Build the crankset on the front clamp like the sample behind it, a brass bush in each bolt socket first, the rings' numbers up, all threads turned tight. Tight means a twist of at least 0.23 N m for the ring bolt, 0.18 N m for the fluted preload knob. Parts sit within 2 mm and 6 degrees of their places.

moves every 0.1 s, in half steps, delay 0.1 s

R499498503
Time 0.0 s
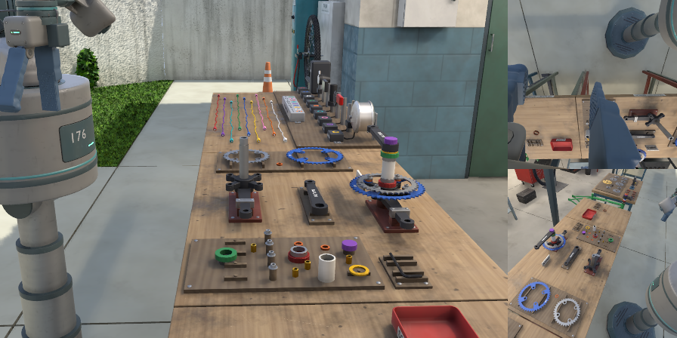C519 R407555477500600501527500596090e377424540

R505496502
R515496500
R534494499502500499500
R556492498504502498500
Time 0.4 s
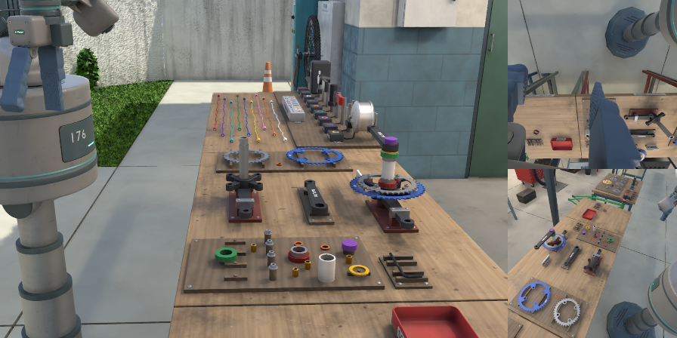C519 R409555477499600501527499596090e378424539

R579490497506502498500
R600490500507502497500
R617488505507502497500
R631486513507502497500
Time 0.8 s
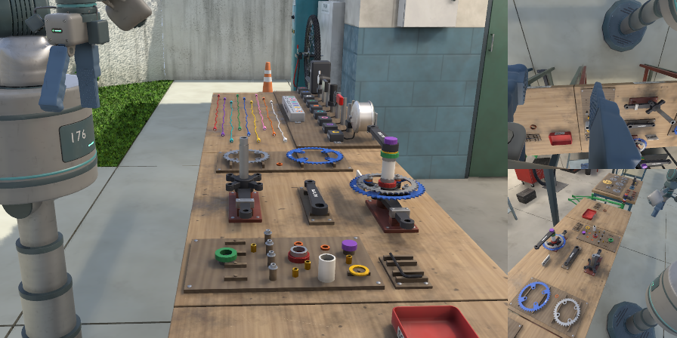C519 R425553476500600505529495596090e385428536

R637484521507502495500
R638484529508502494500
R629486535508502494500
R619488537507502495500
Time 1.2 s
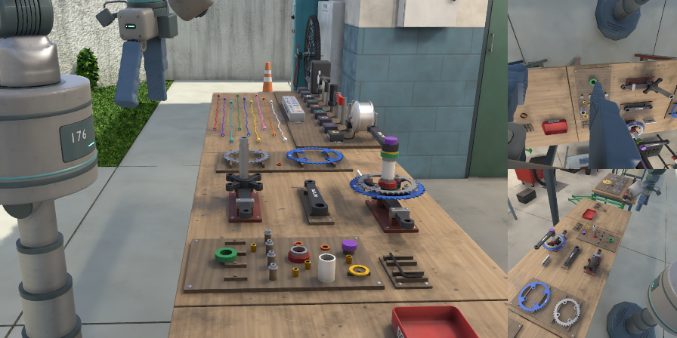C519 R457551480502599511531489595090e399435533

R600488536505502496500
R579490534505502496500
R556492526
R536494520503502497500
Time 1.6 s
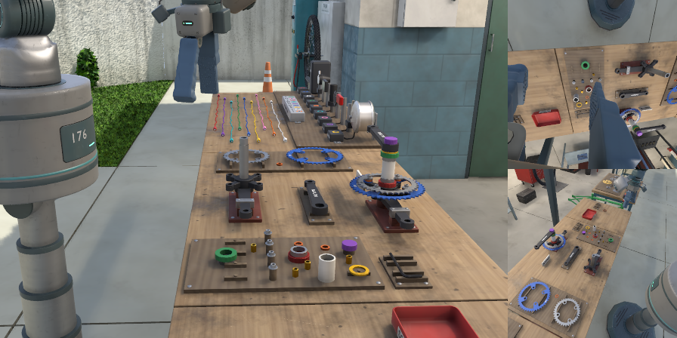C519 R477549486504599515532485594090e409441534

R518494512
R505496507
R499496503
hold
hold
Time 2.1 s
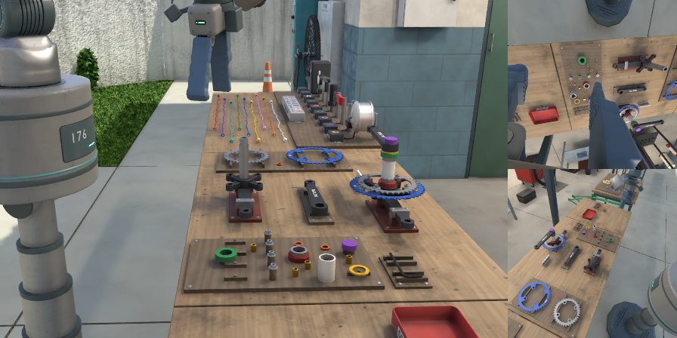C519 R481549488505599516532483593090e412443534

hold
hold
R496496506
hold
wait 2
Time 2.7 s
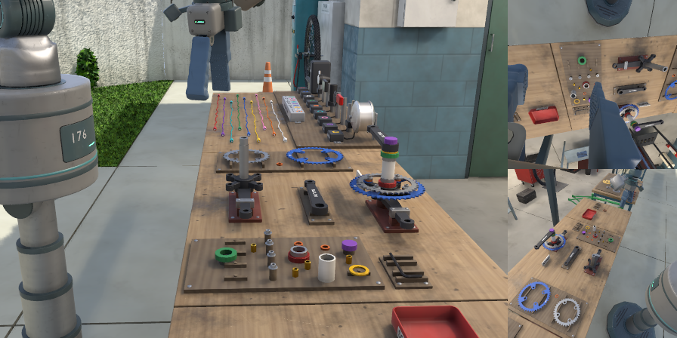C519 R481548488505599516532483593090e412442534

hold
B507499500
B519498500
B533497501
R506502500 B544496501
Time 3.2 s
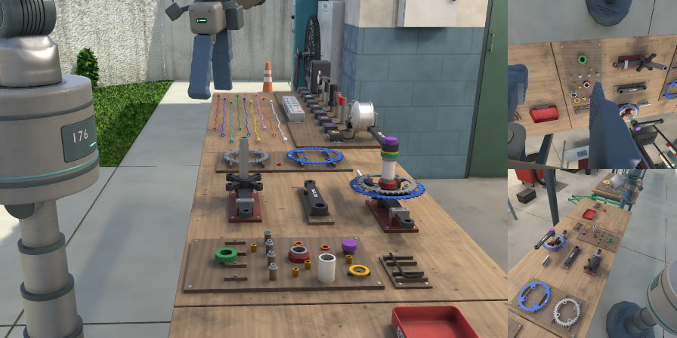C519 R483548487506599516532483593090e415443533

B551495501
B553494501
B551494501
B545495501
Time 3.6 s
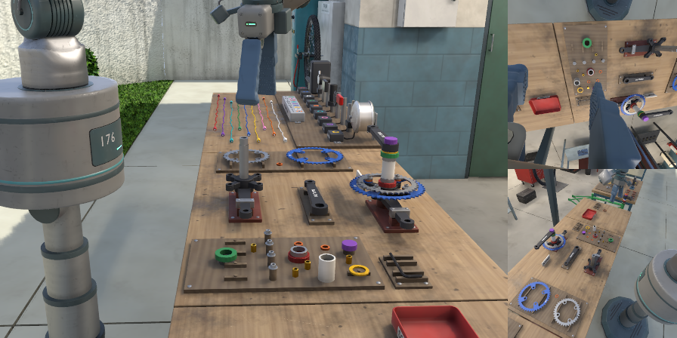C519 R501549480505599516532483593090e434443525

B535497501
B523498500
hold
hold
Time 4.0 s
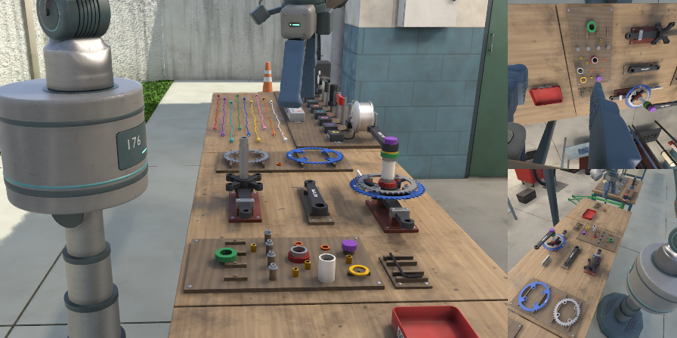C519 R518549474505599516532483593090e448442520

hold
hold
hold
R501500502
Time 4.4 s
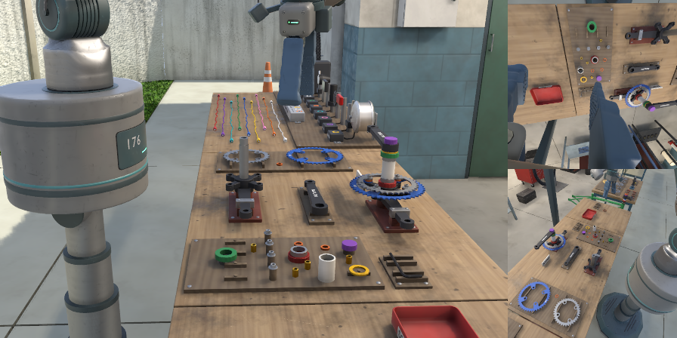C519 R517548474505599516532483593090e448442520

R497500503
R495508504e504518498
R497522503e504532498
R499532503e504542498
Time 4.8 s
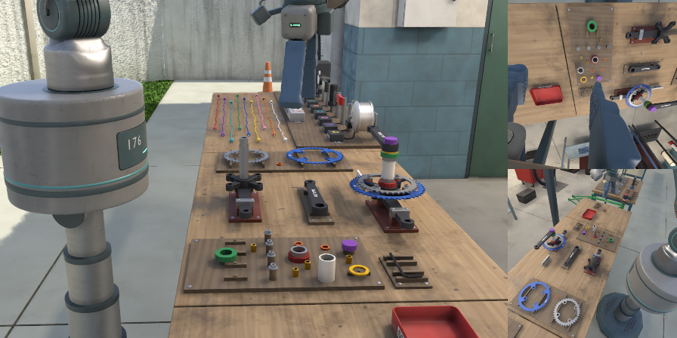C519 R518549474505599516532483593090e448443520

R499538503e506546498
R497546503e505550496
R497552503e507552495
R499546503e505550496
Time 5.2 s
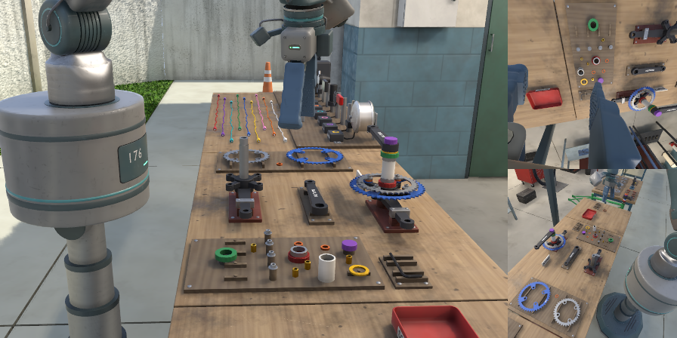C519 R517558474505599516532483593090e448452520

R499542503e506548498
R499536503e504546498
R497538503e504546498
R499538503e504548498
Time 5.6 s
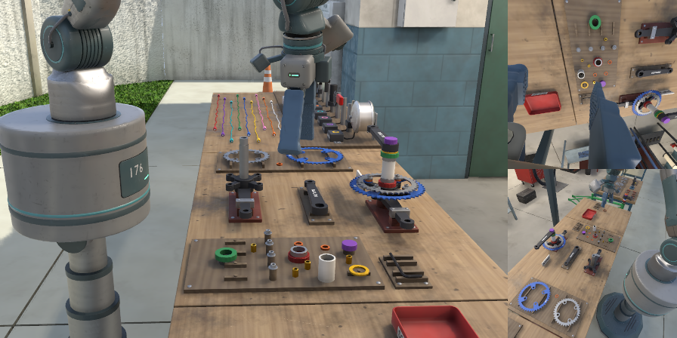C519 R518568474505599516532483593090e449461519

R499542503e506550498
R499540503e504548498
R497540503e504548498
R497540503e504548498
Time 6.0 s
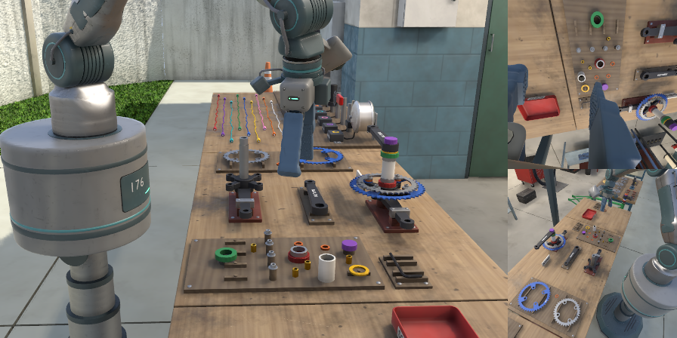C519 R518578474505599516532483593090e449471519

R499540503e504548498
R499540503e505548496
R499540503e505548496
R499540503e503546497
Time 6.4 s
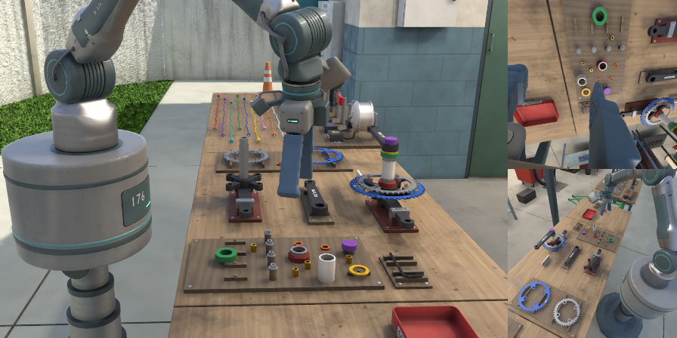C519 R518587474505599516532483593090e449480519

R498536501e504544498
R497534503e504544498
R497536503e504546498
R499540503e504548498
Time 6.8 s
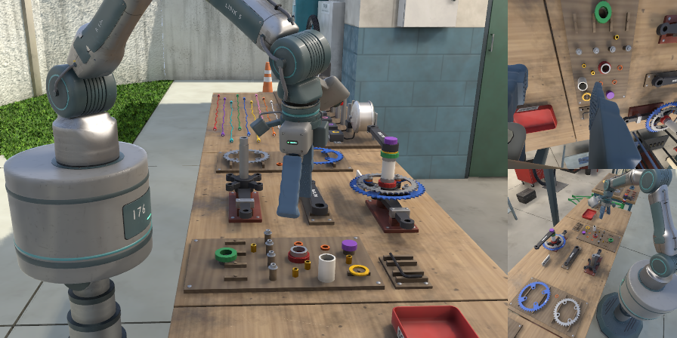C519 R517595474505599516532483593090e449488519

R499542503e506548498
R499540503e504546498
R499536503e504546498
R499528503e502544499
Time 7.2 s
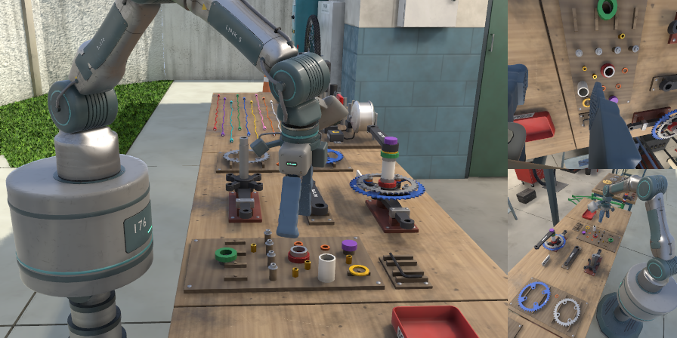C519 R518605474505599516532483593090e449498519

R498520501e500536500
R496510502e502522499
hold
R499500503
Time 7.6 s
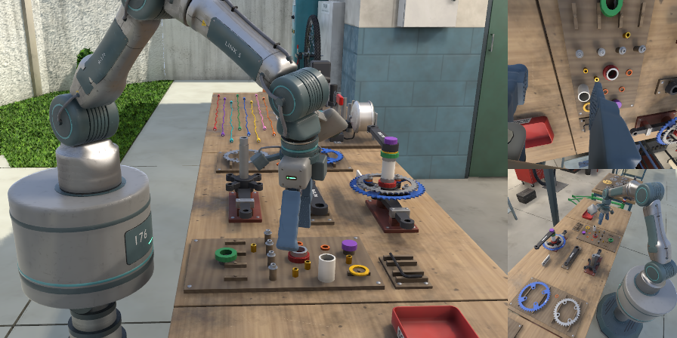C519 R518609474505599516532483593090e448504520

hold
hold
hold
hold
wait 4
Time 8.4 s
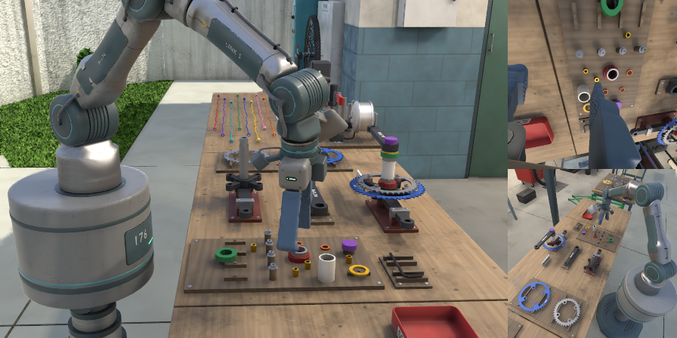C519 R518610474505599516532483593090e448504520

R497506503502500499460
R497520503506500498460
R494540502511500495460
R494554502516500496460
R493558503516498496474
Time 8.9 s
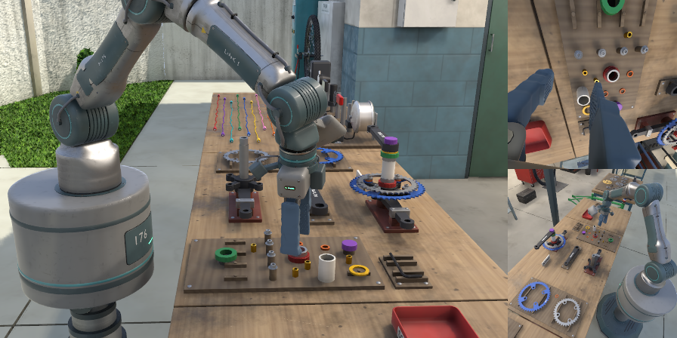C519 R517614474507598520531479593050e449506517

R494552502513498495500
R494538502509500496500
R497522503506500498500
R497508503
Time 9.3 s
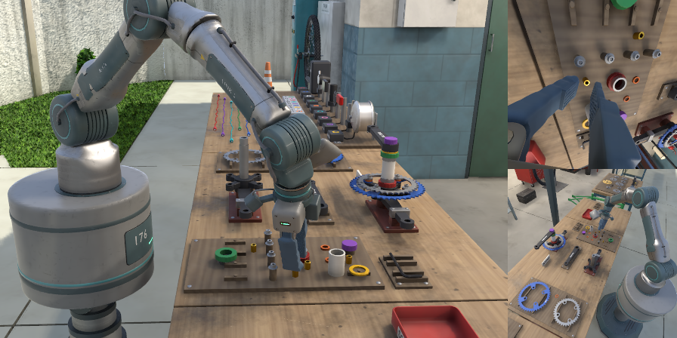C519 R516625474509595529530469590024e451513511

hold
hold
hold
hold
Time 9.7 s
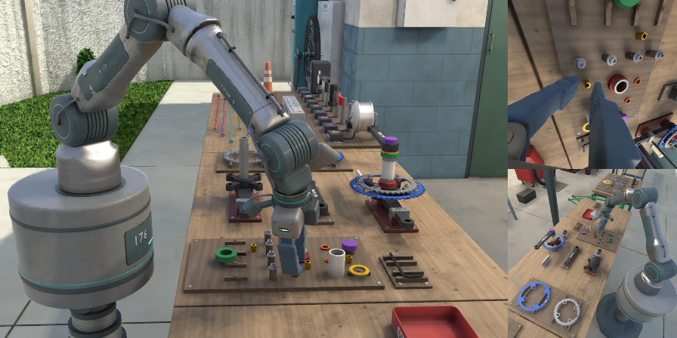C519 R516627474510595531530468590024e451514510

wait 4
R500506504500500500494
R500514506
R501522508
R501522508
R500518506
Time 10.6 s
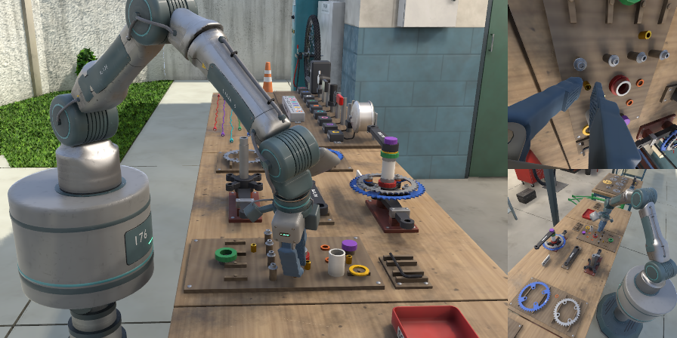C519 R516630475510595531530468590018e453515510

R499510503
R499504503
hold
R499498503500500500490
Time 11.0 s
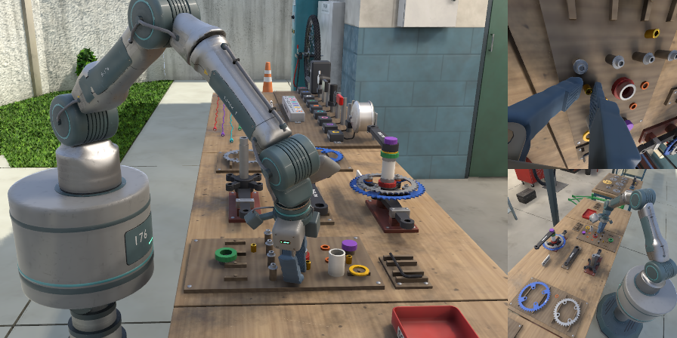C519 R516633475510595531530468590018e453516509

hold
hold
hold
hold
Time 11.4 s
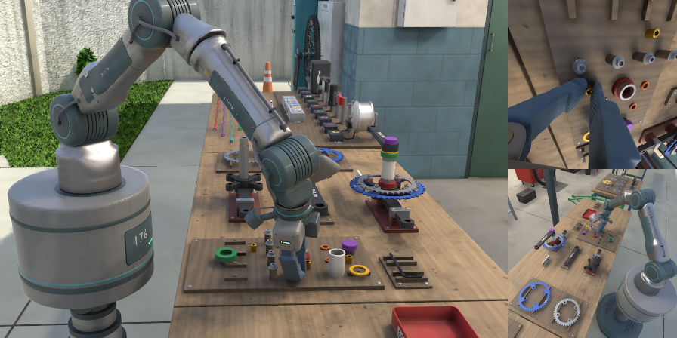C519 R516633475510595531530468590011e453517509

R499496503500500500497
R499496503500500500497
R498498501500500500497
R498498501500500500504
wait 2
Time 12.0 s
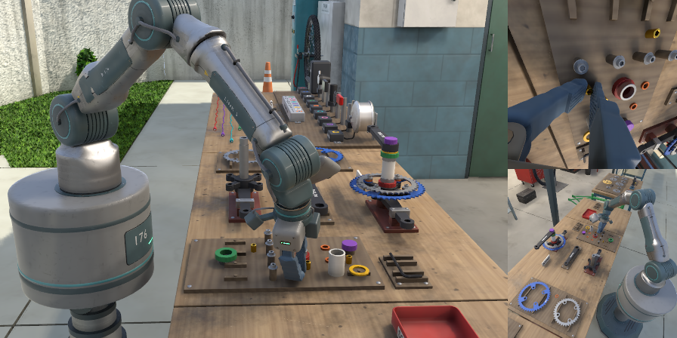C519 R516634475509595531530467590011e454517509

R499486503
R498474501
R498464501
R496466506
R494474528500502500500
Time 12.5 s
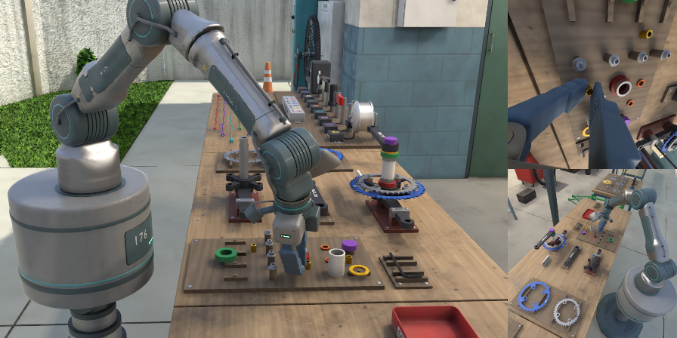C519 R516629475510595531530468590011e452515510

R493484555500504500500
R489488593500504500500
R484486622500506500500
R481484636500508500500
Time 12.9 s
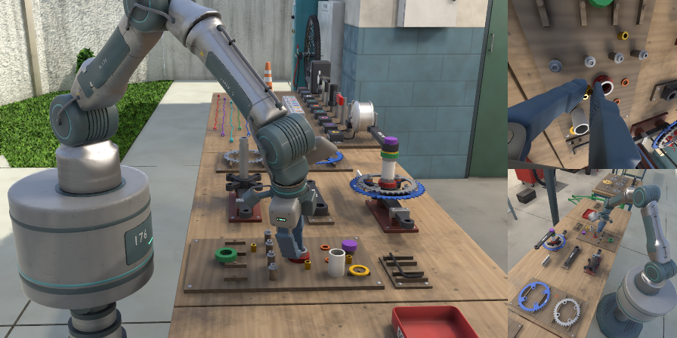C519 R515626486510595531532468589011e450508517

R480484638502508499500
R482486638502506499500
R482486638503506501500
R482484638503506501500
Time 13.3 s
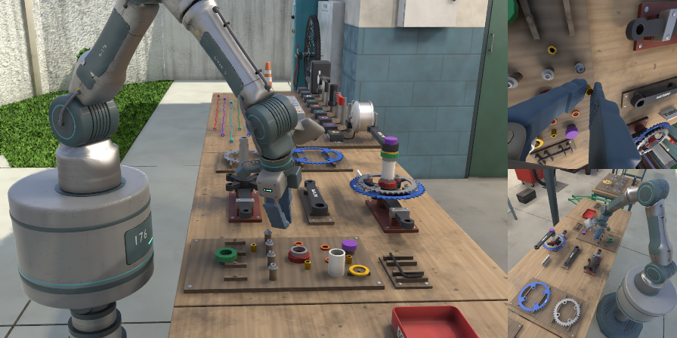C519 R512623514512595529537468587011e446495533

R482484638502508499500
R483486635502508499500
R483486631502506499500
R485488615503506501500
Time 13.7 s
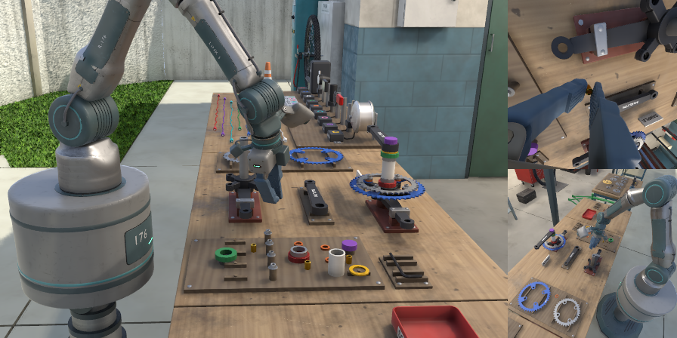C519 R508620543514595529542468585011e440488548

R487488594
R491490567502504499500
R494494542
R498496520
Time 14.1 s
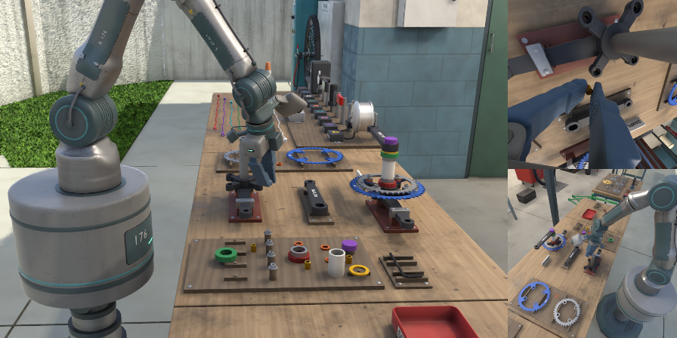C519 R506619562514595528544468584011e436484557

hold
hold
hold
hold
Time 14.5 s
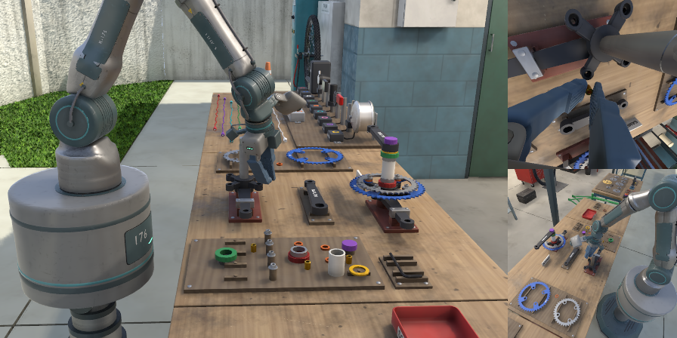C519 R506618565515595529545468583011e436484558

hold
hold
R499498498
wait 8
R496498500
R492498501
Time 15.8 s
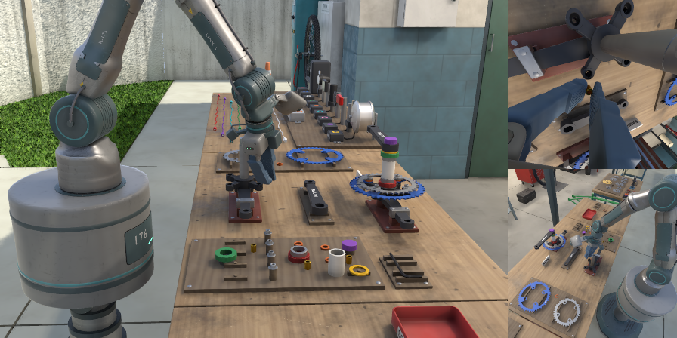C519 R506619565515595529545468583011e436484558

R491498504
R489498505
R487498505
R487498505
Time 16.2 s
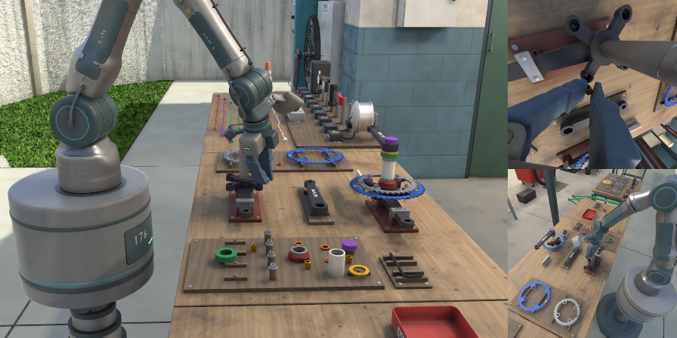C519 R504619566515595529545468583011e435484559

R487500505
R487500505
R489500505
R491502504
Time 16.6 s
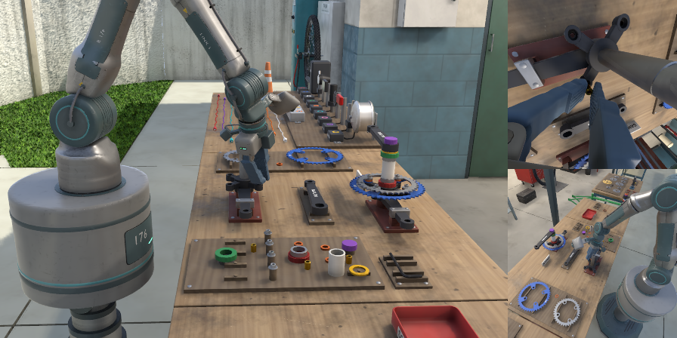C519 R502619567515595528545468583011e434483559

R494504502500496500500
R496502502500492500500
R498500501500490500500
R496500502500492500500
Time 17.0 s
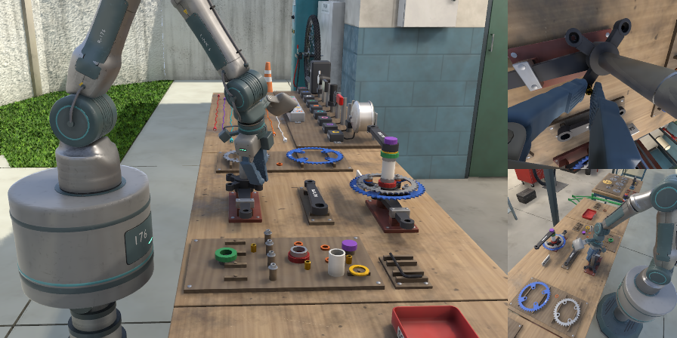C519 R501620568514595529543468585011e434483559

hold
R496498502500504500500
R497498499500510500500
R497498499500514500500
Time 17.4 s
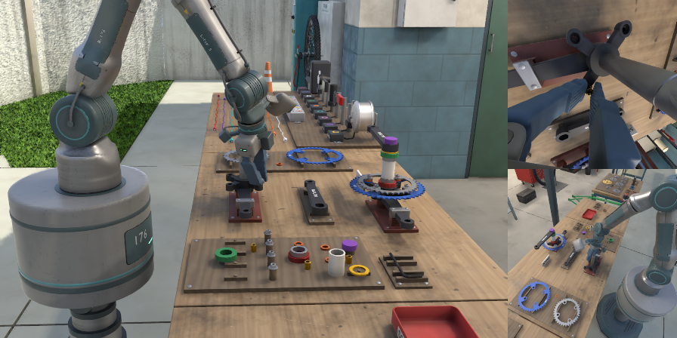C519 R501620568513595529541468586011e435483559

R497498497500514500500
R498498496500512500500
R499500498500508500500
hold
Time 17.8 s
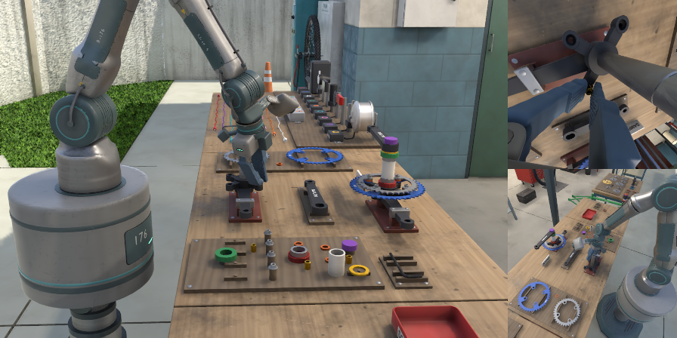C519 R501620567516595528549468581011e433483559

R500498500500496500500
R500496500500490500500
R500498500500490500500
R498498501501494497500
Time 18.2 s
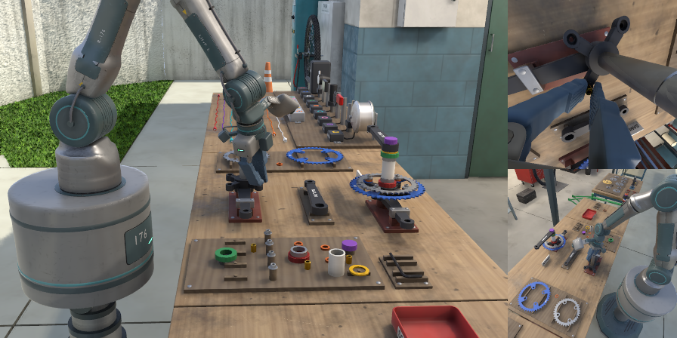C519 R501620567515595528547468583011e434483559

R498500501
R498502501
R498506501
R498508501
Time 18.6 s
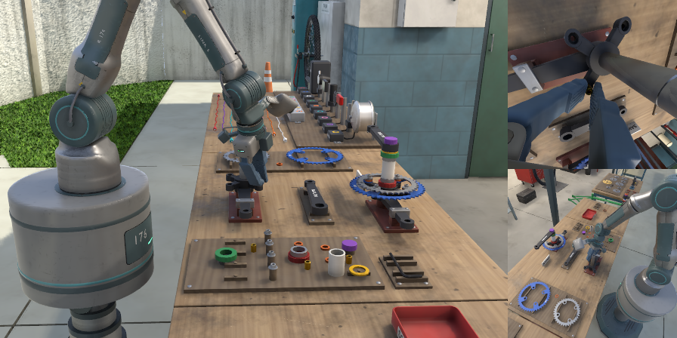C519 R501620567515594529545467583011e434483559

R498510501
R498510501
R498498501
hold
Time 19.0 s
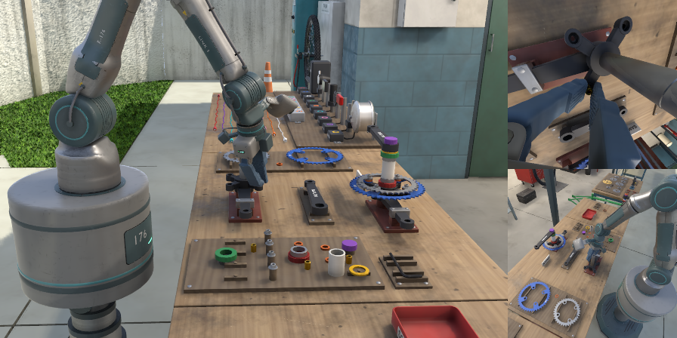C519 R501621567515594529545467583011e435484559

hold
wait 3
R498498501500500500510
R498498501500500500506
hold
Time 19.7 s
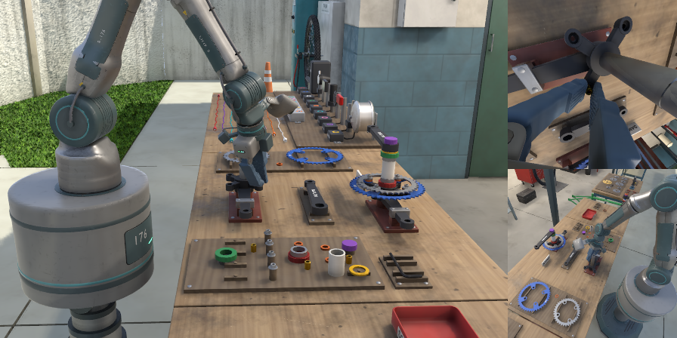C519 R501621567515595529545467583011e435484559

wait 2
R498498501
R499496503
R500488504494500502500
R500478504489500505500
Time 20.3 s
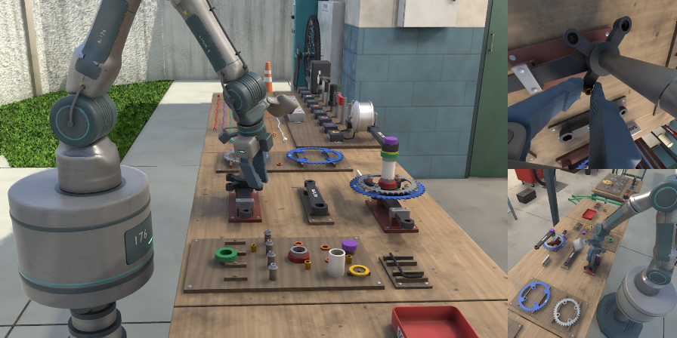C519 R501621568515595529545467583017e435484559

R498474501484500509500
R497476499477500512500
R495484493471500514500
R492490486471500514500
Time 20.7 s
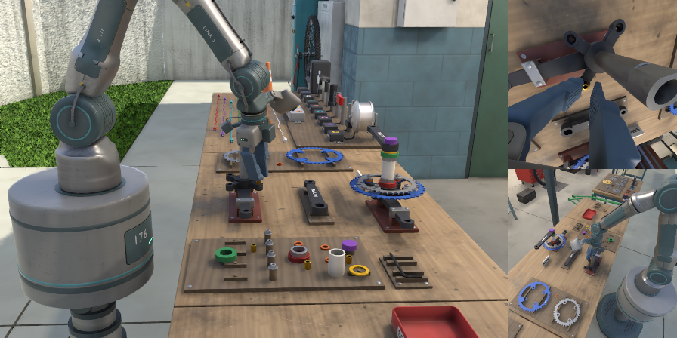C519 R501616568509598518546480586017e432482563

R488498481477500512500
R490502480484500509500
R491504489492500506500
R496506495
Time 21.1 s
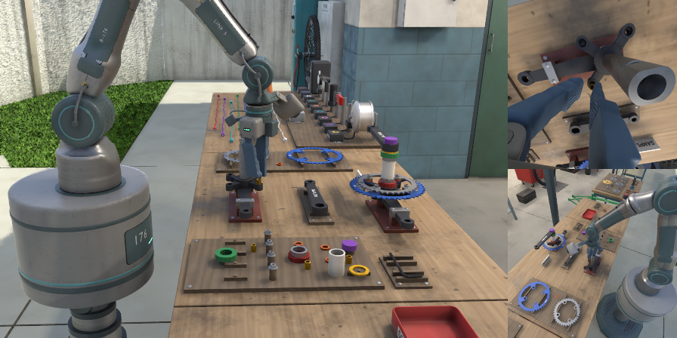C519 R500616565500600501547499588017e433483565

R497506499
R497506499
R498508501
R498512501
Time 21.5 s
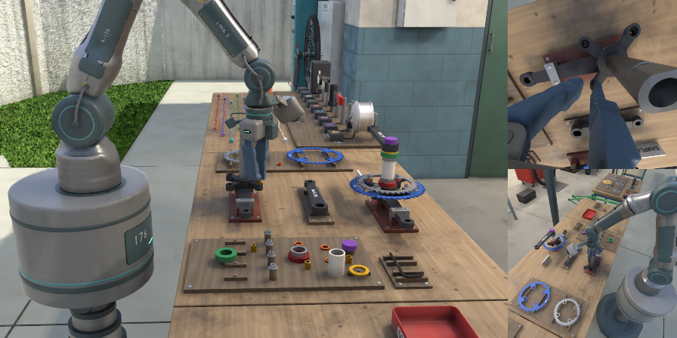C519 R500618564499600500547501588017e435483566

R497518499
R497524499
R497528499500500500500
R497534499
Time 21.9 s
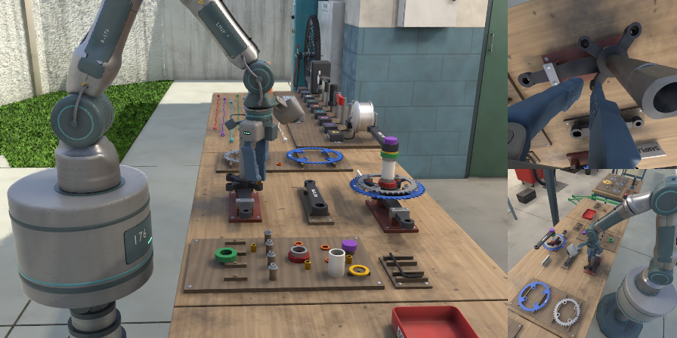C519 R500618564500600500547500588017e436484565

R497536499
hold
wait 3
R497524499
R497514499
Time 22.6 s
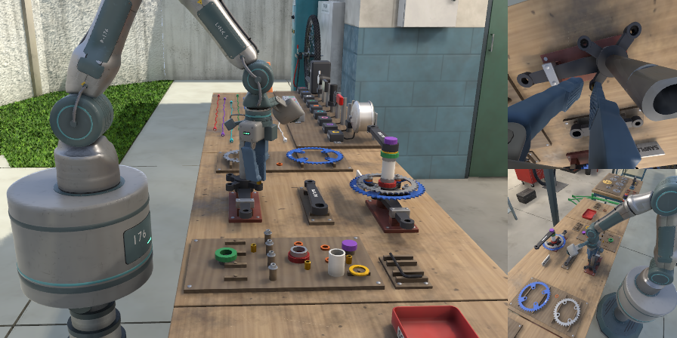C519 R500618564500600500547500588017e436484565

R497504499
R497494499
R497480499
R497470497500498500500
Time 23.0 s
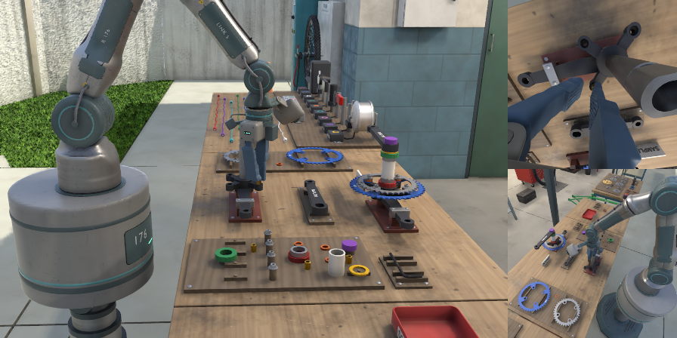C519 R500618564499600500547500588017e435484565

R506478482501486497500
R521494461504472498507
R540506434508454499500
R551510409512436497500
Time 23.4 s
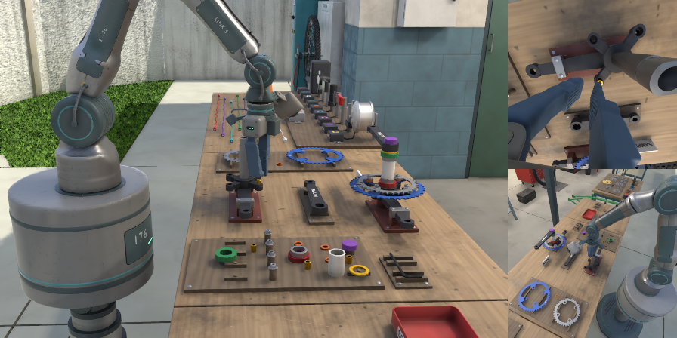C519 R502614561500600501538499593017e434483564

R556510396512428497500
R558510394513426499500
R558512396512424502500
R558512396512424502500
